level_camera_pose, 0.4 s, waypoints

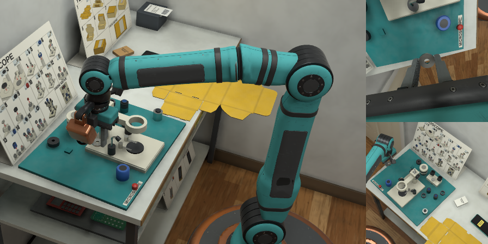R -152 986 1126, 0 100 0, 92 0 -39, 30. Camera 1158, 6 62 78, 100 -10 0
R462746531500600500592500461030

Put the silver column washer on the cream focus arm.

R462730549500600500592500461020
